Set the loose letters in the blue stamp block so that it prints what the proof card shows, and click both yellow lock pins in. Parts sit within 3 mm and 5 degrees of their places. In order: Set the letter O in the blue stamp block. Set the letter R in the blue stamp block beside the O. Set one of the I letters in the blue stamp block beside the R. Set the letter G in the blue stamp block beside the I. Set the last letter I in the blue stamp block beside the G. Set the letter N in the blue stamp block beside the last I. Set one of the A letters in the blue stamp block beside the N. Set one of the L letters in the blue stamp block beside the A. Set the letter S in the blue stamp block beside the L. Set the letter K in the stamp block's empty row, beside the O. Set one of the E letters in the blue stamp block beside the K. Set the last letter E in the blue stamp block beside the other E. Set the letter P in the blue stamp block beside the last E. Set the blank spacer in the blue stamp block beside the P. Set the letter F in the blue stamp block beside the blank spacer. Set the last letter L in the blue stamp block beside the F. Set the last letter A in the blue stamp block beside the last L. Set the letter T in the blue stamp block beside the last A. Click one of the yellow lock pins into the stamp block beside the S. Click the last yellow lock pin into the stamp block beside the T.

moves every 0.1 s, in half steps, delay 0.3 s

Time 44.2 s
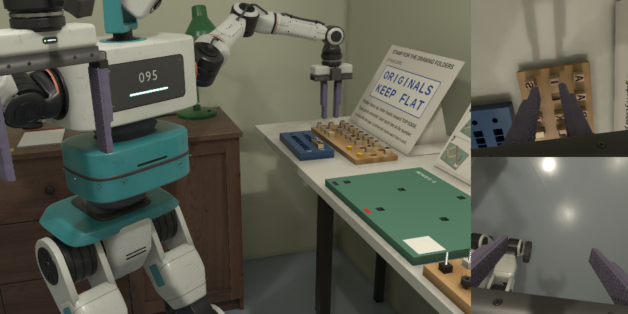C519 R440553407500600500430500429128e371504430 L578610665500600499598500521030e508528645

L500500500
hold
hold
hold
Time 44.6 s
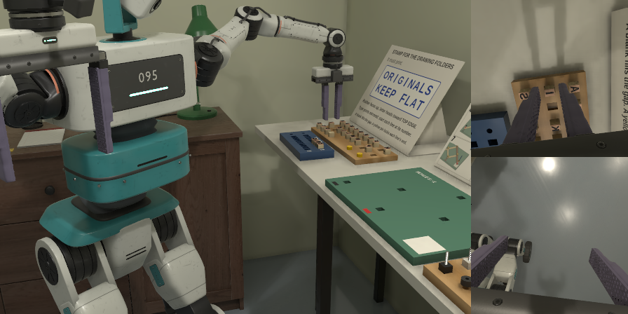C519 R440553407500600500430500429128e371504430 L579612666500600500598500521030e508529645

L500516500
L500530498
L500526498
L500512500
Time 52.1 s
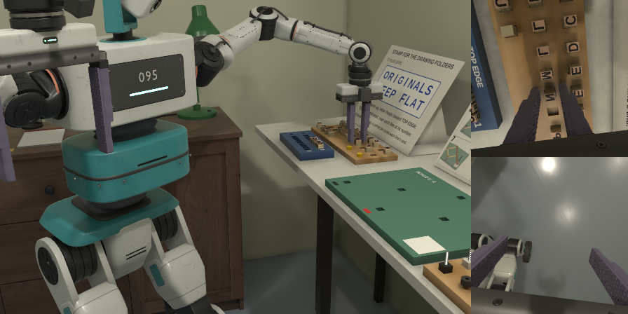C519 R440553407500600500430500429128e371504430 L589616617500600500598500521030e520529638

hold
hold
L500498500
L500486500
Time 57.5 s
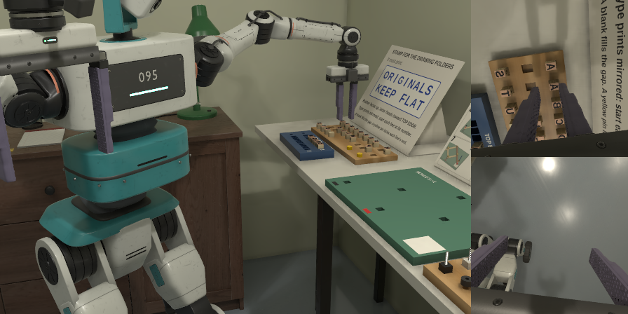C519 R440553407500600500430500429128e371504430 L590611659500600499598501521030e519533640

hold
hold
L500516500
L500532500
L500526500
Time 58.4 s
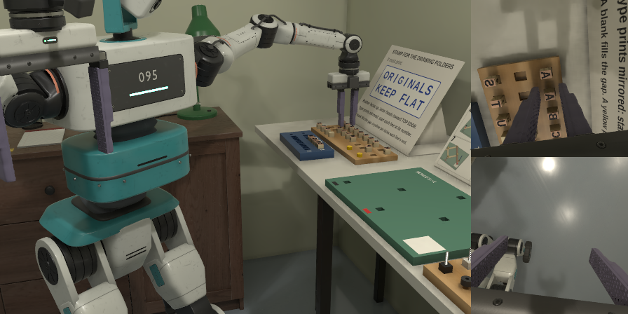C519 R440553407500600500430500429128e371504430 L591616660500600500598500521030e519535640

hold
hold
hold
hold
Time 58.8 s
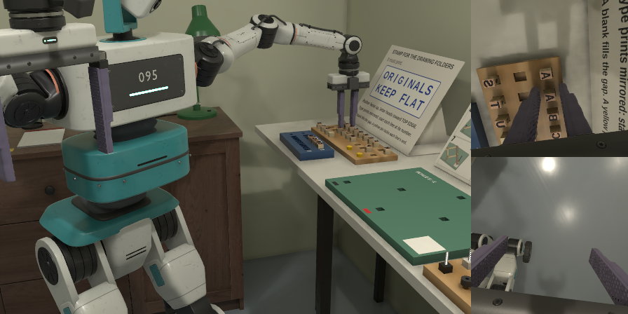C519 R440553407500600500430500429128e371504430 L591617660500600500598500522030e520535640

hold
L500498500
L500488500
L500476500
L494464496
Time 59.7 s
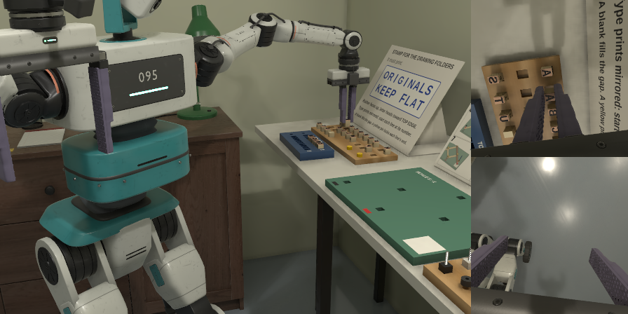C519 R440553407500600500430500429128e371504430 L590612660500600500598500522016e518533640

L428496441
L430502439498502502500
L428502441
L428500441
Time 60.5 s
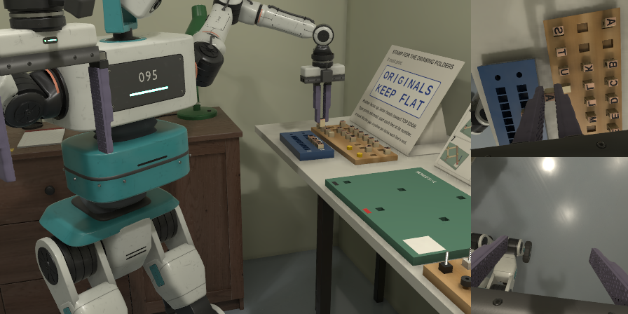C519 R440553407500600500430500429128e371504430 L564606638500600501598499520016e492516645

L494516494
L500512500
hold
L500500500
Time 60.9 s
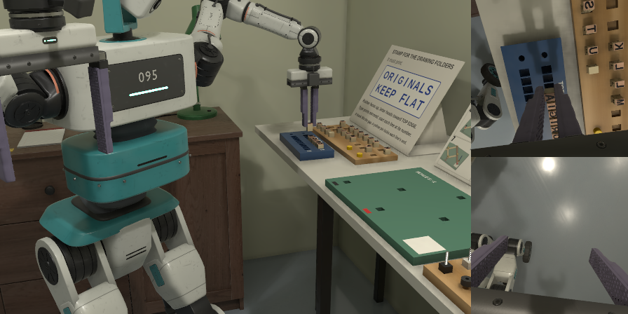C519 R440554407500600500430500429128e371504430 L555607630501600500598499520016e485513645

hold
L500502500
L500510500
L500520500500502500500
L502524500
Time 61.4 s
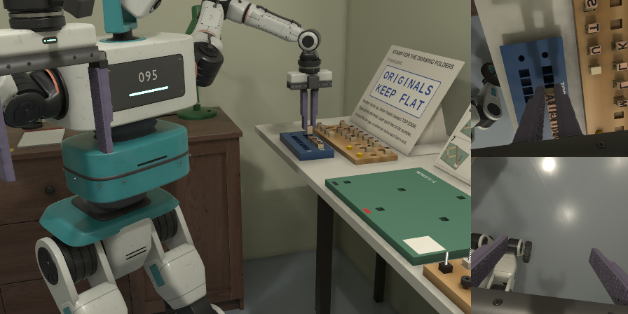C519 R440553407500600500430500429128e371504430 L555609630500600500598500519016e486514645

L500522500
L500518500
L500518498
hold
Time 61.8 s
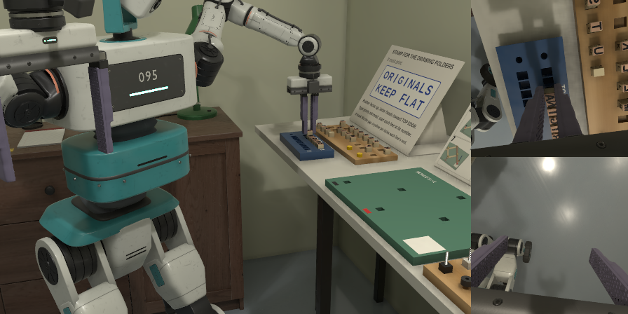C519 R440553407500600500430500429128e371504430 L555613630500600500598500519016e487515646

L500504500
hold
hold
L500502500500500500514
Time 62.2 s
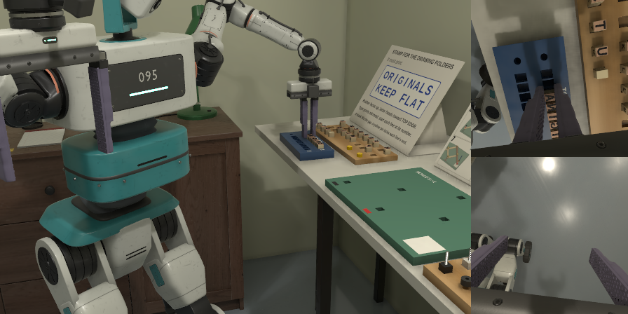C519 R440553407500600500430500429128e371504430 L555616630500600500598500519016e488516646

hold
hold
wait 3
L502496500
L508480501
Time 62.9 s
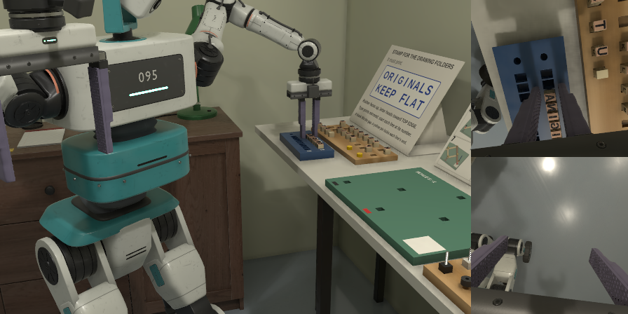C519 R440554407500600500430500429128e371504430 L555616630500600500598500519030e488516646

L518464507
L545466519500498500500
L574478529
L590492534500498502500
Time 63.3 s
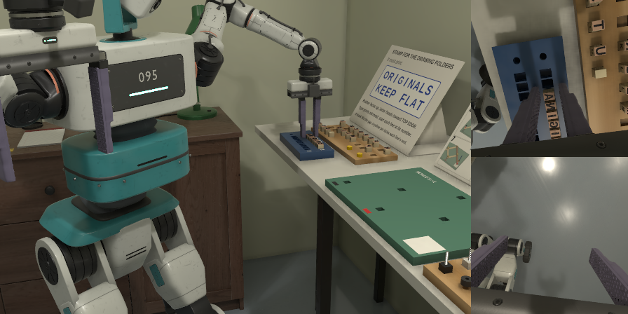C519 R440553407500600500430500429128e371504430 L555614630500600500598500519030e488516646

L592500534
L578506529502498498500
L560512524502498498500
L537514516
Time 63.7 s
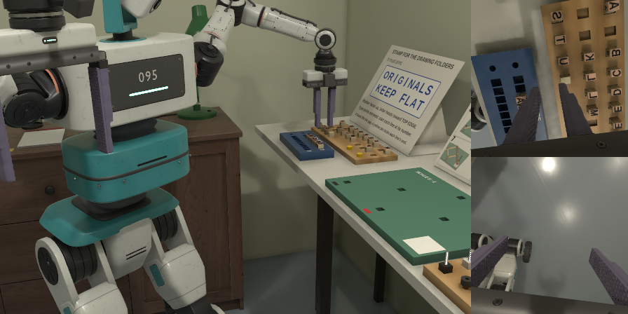C519 R440553407500600500430500429128e371504430 L570609636500600499598501520030e498519645

L521512509
L508506503
hold
L500502500
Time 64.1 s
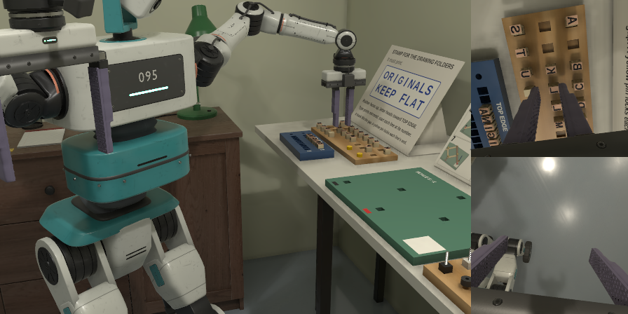C519 R440553407500600500430500429128e371504430 L583611641499600499598501521030e510526643

hold
hold
hold
L500514500
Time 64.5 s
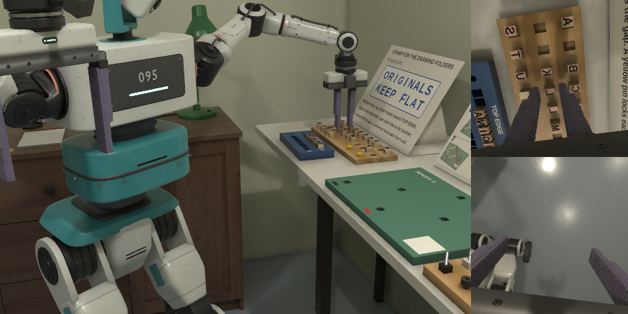C519 R440553407500600500430500429128e371504430 L584612641500600500598500521030e511526643

L500528500500498500500
L500526498
L500512498
L500504500
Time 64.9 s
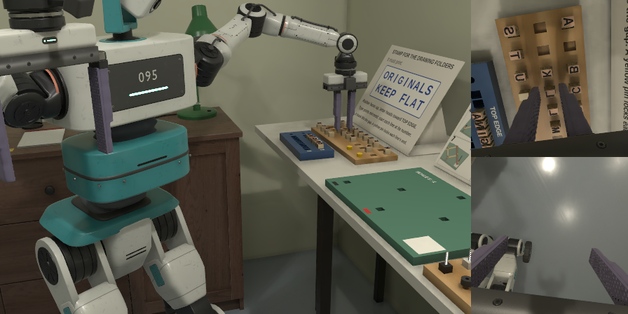C519 R440553407500600500430500429128e371504430 L584615641500600500598500522030e512527643

hold
hold
L500500500500500500470
hold
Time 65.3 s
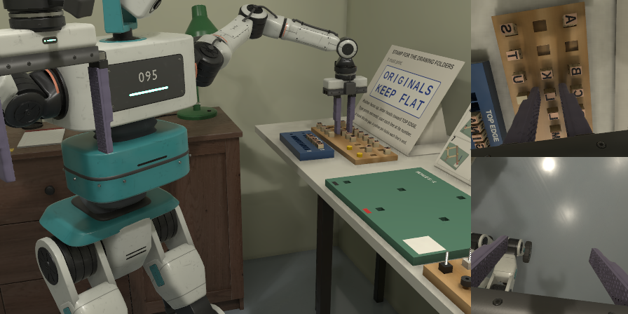C519 R440553407500600500430500429128e371504430 L584617641500600500598500522030e512527643

hold
hold
hold
hold
L500496500
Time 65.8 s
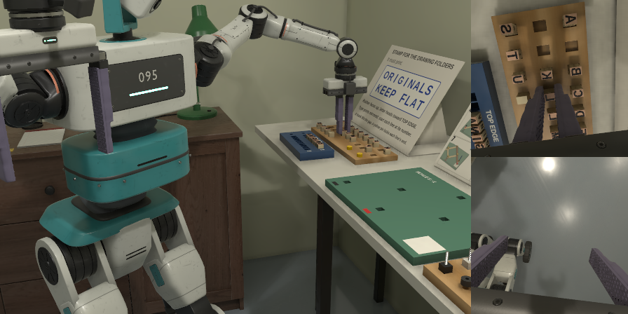C519 R440553407500600500430500429128e371504430 L584617641500600500598500522016e512527643

L500486500
L498476500
L492466499
L480460495
L449466489500502500500
L421476481
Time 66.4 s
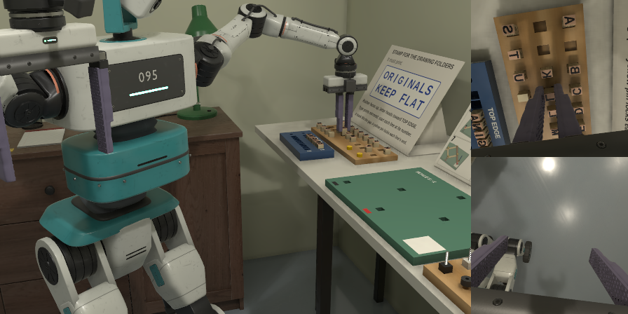C519 R440553407500600500430500429128e371504430 L584613641500600500598500522016e510526643

L402486476
L398496477498502502500e416462506
L414502480
L437504484498502502500
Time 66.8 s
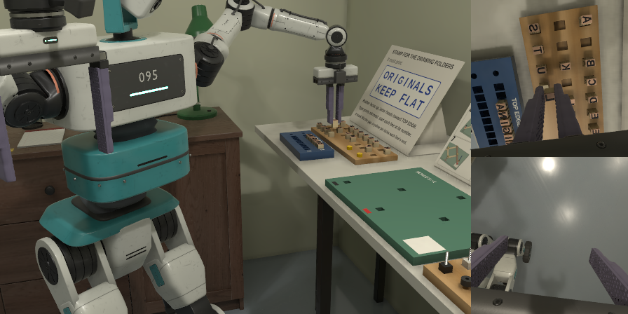C519 R440553407500600500430500429128e371504430 L573607639501600501598499521016e500520645

L465512492
L490516497
L500512500
hold
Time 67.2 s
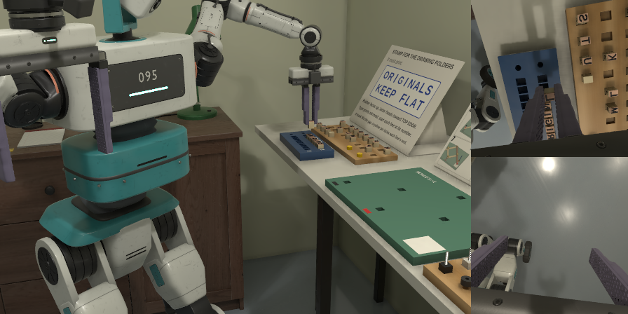C519 R440554407500600500430500429128e371504430 L555606634501600500598499520016e485514645

L500500500
hold
L500502500
L500510500
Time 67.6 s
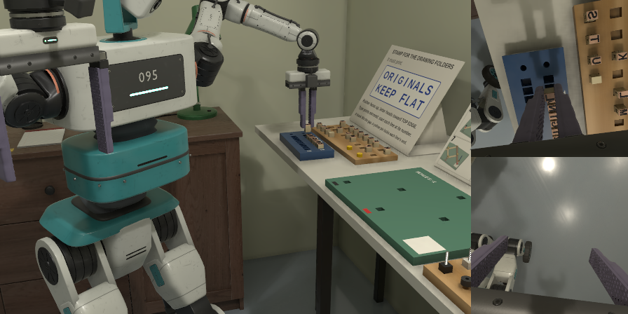C519 R440553407500600500430500429128e371504430 L554609634500600500598500519016e484514646

L500520498500502500500
L500524498
L500522500
L500518500
L500518500
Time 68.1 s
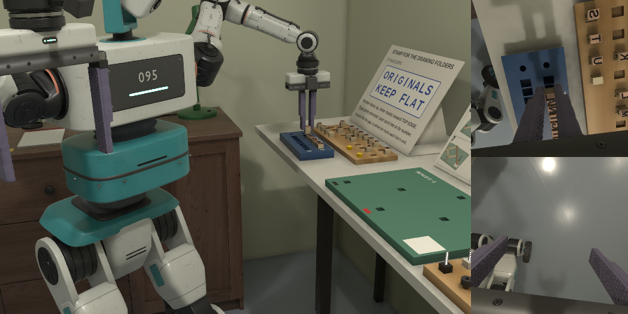C519 R440553407500600500430500429128e371504430 L554611634500600500598500519016e485515646

L500512500
hold
hold
L500500500500500500514
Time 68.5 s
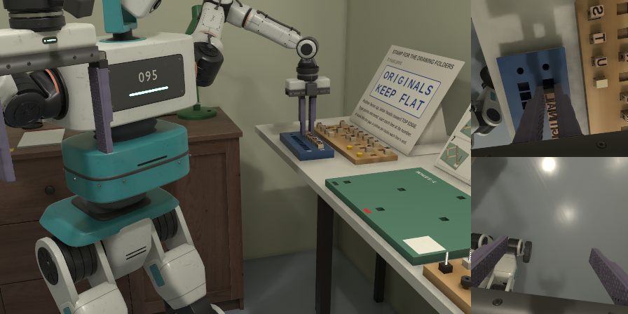C519 R440553407500600500430500429128e371504430 L554616634500600500598500519016e487516646

hold
hold
hold
L500498500
L504480506
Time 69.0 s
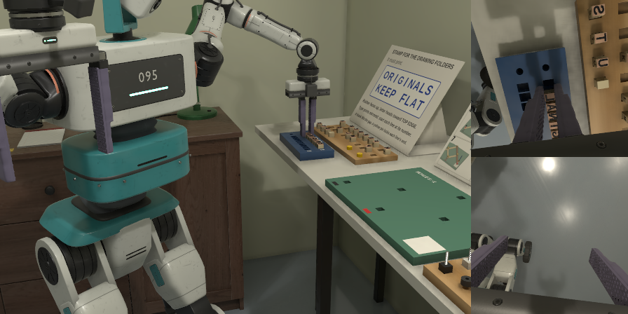C519 R440553407500600500430500429128e371504430 L554616634500600500598500519024e487516646

L509464517
L517466537
L526478556500498500500
L532490566
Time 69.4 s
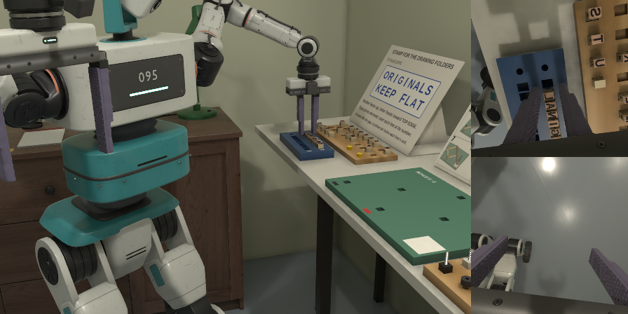C519 R440553407500600500430500429128e371504430 L555612635500600500598500519030e486516646

L535498568500498500500
L537500570
L535502568502498500500
L528508558
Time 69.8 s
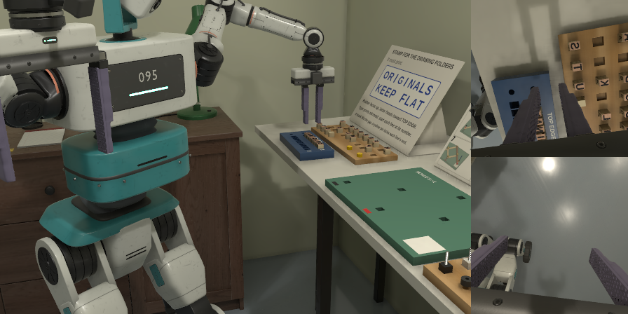C519 R440553407500600500430500429128e371504430 L560609647500600500598500520030e488517647

L521512543502498500500
L514512527
L509512517
hold
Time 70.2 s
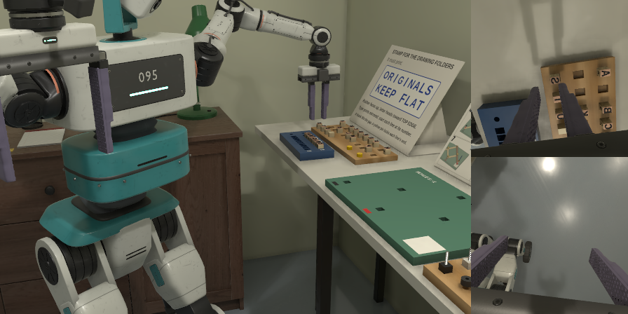C519 R440553407500600500430500429128e371504430 L567610662500600500598501521030e496524647

L500502502
hold
hold
L500518502
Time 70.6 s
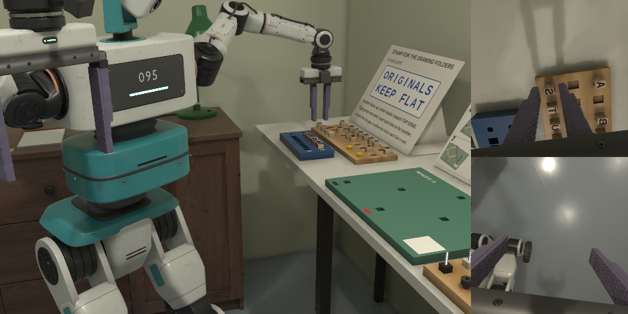C519 R440553407500600500430500429128e371504430 L568612664500600500598500521030e498525647

L500532502
L500526500
L500512498
hold
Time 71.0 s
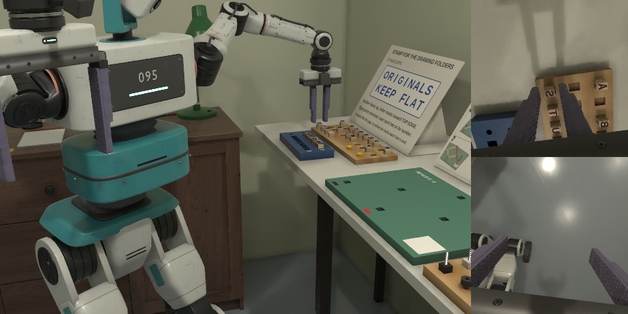C519 R440553407500600500430500429128e371504430 L568615664500600500598500521030e498526648

hold
L500500500500500500470
hold
hold
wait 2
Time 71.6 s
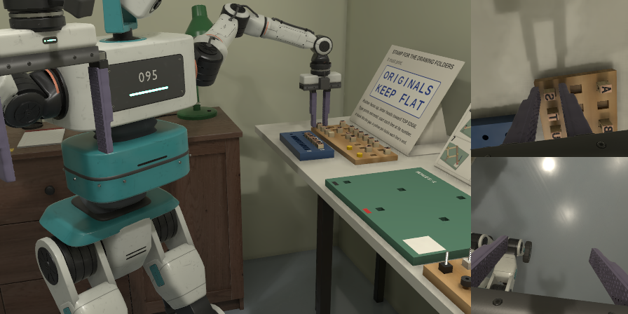C519 R440553407500600500430500429128e371504430 L568617664500600500598500521030e498527648

hold
L500498500
L500488500
L500474500
L496464494
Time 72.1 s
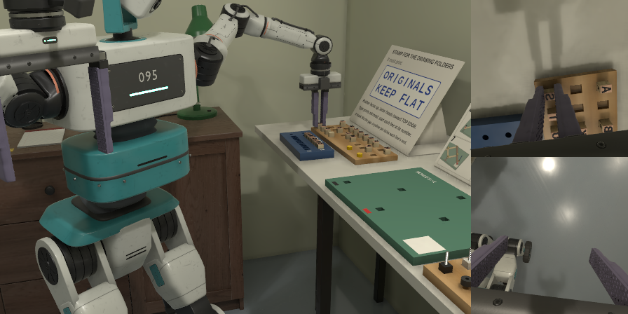C519 R440553407500600500430500429128e371504430 L568617664500600500598500521016e498527648

L489462483
L473466458
L459474431498502500500
L450486417e451462493
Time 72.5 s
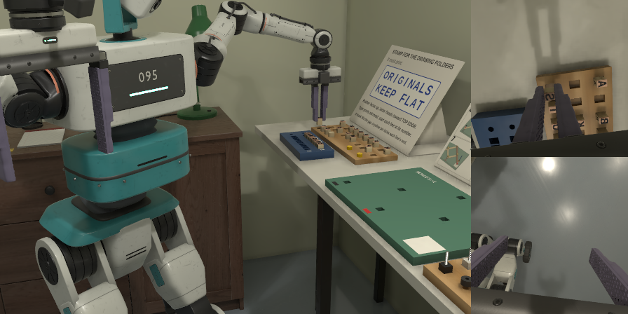C519 R440553407500600500430500429128e371504430 L567611663500600501598500521016e497525648

L448498415498502500500
L457502427498502500500
L468504446498502502500
L482510471498502502500
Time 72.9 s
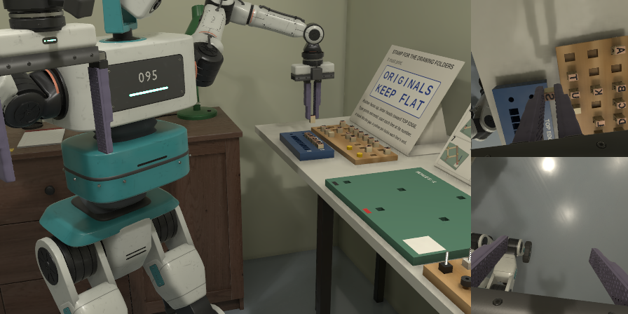C519 R440554407500600500430500429128e371504430 L559606648501600501598499520016e488517647

L495516490
L500512498
hold
hold
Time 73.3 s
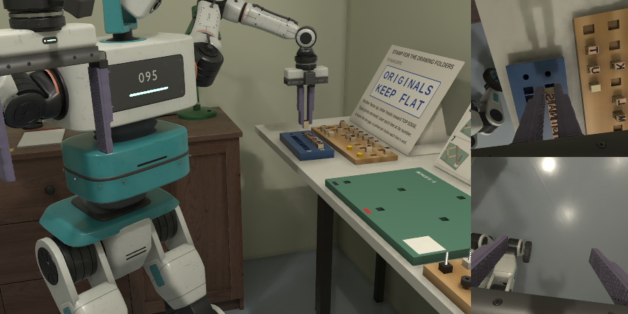C519 R440553407500600500430500429128e371504430 L553607638500600500598500519016e483514646

L500512500
L500522498
L502524498
L500520500
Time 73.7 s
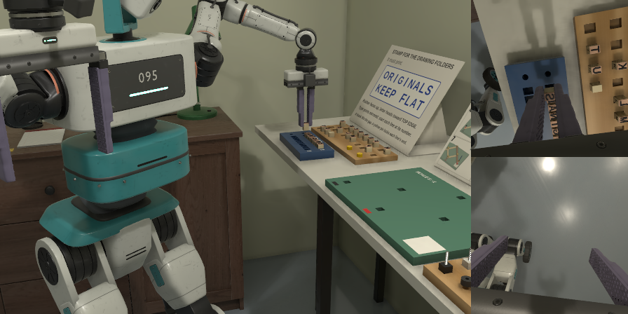C519 R440553407500600500430500429128e371504430 L553609638500600500598500519016e483514646

L500518500
L500518500
L500512500
hold
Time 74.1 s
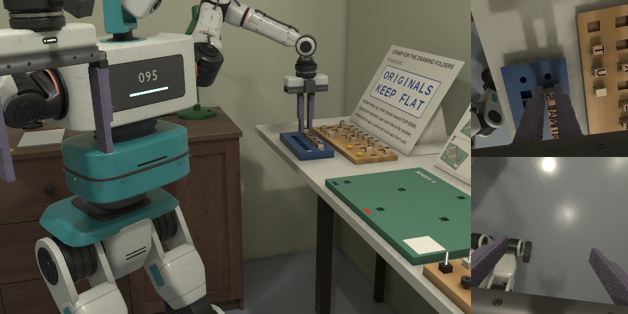C519 R440553407500600500430500429128e371504430 L553614638500600500598500519016e484516646

hold
L500500500500500500514
hold
hold
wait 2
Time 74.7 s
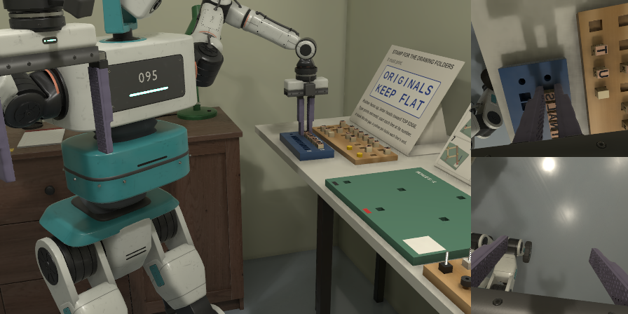C519 R440553407500600500430500429128e371504430 L553616638500600500598500519016e485516646

hold
L504490502
L510472503
L531464512
L562472526
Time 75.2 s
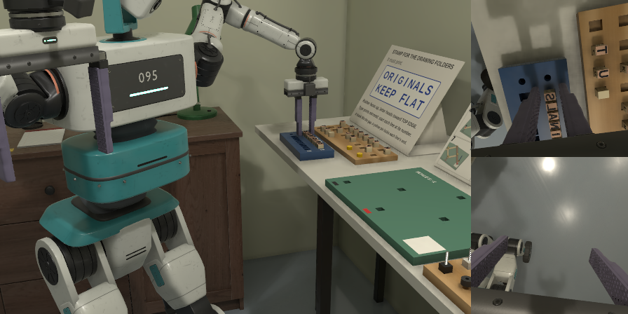C519 R440553407500600500430500429128e371504430 L553615638500600500598500519030e485516646

L584486532500498500500
L595496536
L586502534502498500500
L568510528502496500500
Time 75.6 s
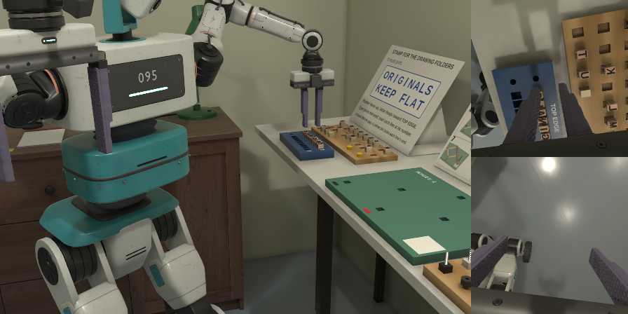C519 R440553407500600500430500429128e371504430 L563609642500600500598500519030e494519646

L547514519
L527514510
L512510505
hold
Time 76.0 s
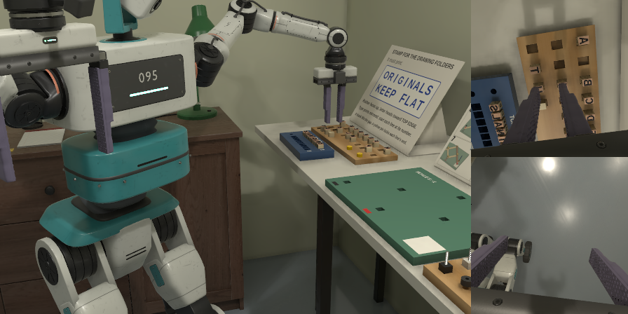C519 R440553407500600500430500429128e371504430 L578610648499600500598501521030e506525644

hold
hold
hold
L502516500
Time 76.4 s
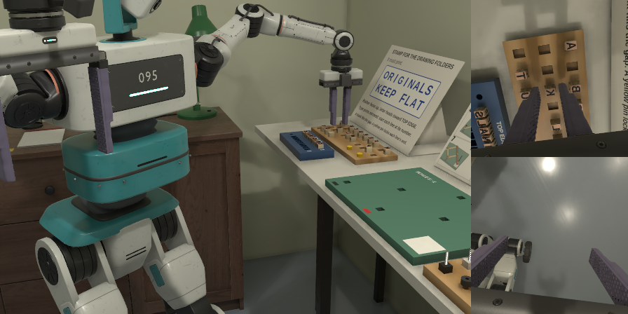C519 R440553407500600500430500429128e371504430 L582612650500600500598500521030e509527644

L502530502
L500526502
L500512500
hold
hold
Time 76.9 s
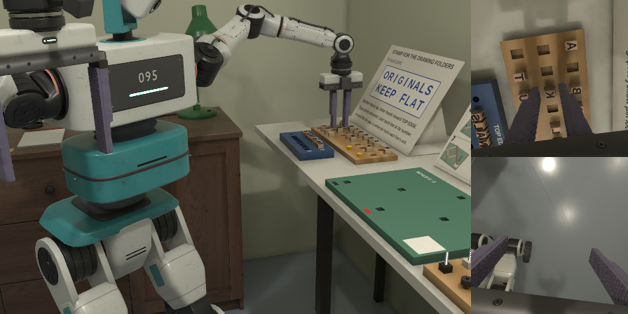C519 R440553407500600500430500429128e371504430 L582615650500600500598500521030e510528644

L500500500500500498470
hold
hold
hold
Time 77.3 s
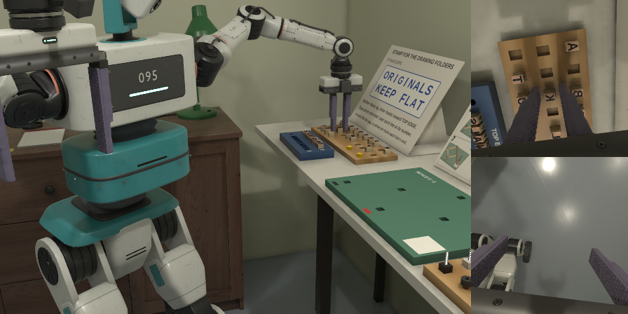C519 R440553407500600500430500429128e371504430 L582617650500600500598500522030e510528644

hold
hold
L500498500
L500488500
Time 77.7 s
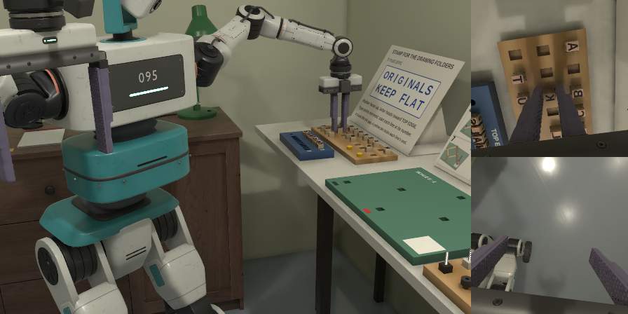C519 R440553407500600500430500429128e371504430 L582617650501600500598499522016e510528644

L500474500
L496464494
L487462485
L472468464
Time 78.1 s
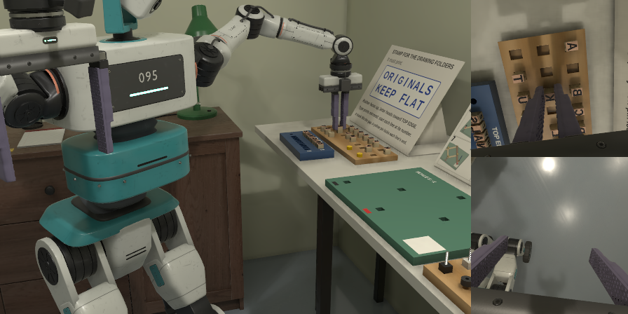C519 R440553407500600500430500429128e371504430 L582614650501600500598499522016e509527644

L458474443498502502500
L451486431
L447496427
L447500427
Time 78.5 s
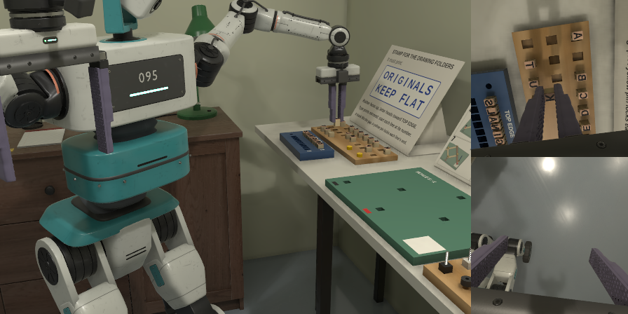C519 R440553407500600500430500429128e371504430 L577607642501600501598499521016e503522645

L447500427498502500500
L447500425
L447500425
L447502427
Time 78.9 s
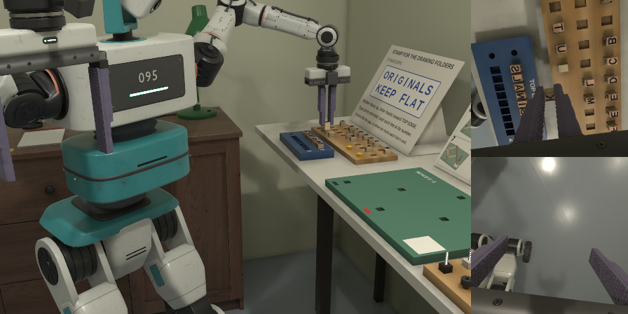C519 R440553407500600500430500429128e371504430 L567606628501600501598499521016e497518645

L447502429498502502500e491482493
L456502441
L469504456
L484510477
